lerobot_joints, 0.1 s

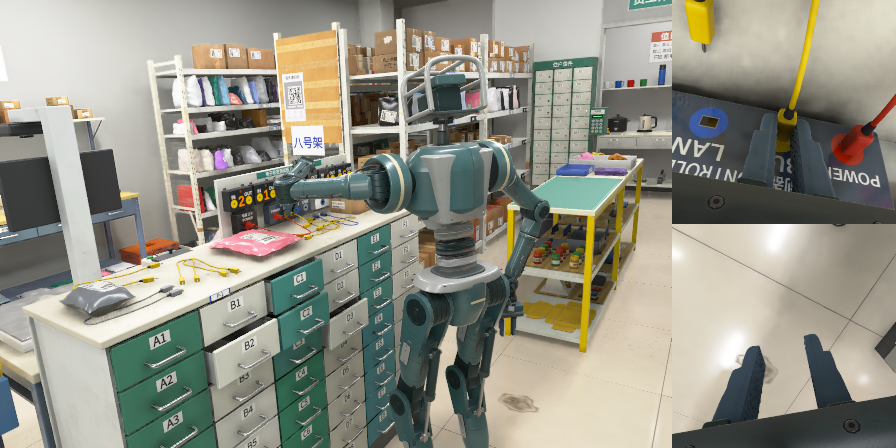R joints 2 56 -85 79 -164 24 -81, 93 -379 584, -1 -1 -100, 44 90 -1, 34. L joints 85 42 -78 85 60 -86 64, 616 281 1100, 43 19 -88, -40 92 1, 13. Torso joints 489. Base. Camera -1167 1064 1515, 85 -47 -24, -50 -87 -6
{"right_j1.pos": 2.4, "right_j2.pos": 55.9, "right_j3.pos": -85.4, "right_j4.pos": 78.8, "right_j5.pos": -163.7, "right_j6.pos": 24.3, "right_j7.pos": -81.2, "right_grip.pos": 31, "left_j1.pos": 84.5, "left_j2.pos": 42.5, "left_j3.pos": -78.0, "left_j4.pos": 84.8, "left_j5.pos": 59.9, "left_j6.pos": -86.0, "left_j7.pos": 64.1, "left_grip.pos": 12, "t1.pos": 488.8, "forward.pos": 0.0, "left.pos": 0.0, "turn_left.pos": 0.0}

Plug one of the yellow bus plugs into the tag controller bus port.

{"right_j1.pos": 2.4, "right_j2.pos": 55.9, "right_j3.pos": -85.4, "right_j4.pos": 78.8, "right_j5.pos": -163.7, "right_j6.pos": 24.3, "right_j7.pos": -81.2, "right_grip.pos": 31, "left_j1.pos": 84.5, "left_j2.pos": 42.2, "left_j3.pos": -78.0, "left_j4.pos": 84.0, "left_j5.pos": 59.9, "left_j6.pos": -85.8, "left_j7.pos": 63.7, "left_grip.pos": 23, "t1.pos": 488.8, "forward.pos": -0.2, "left.pos": -0.1, "turn_left.pos": 0.0}
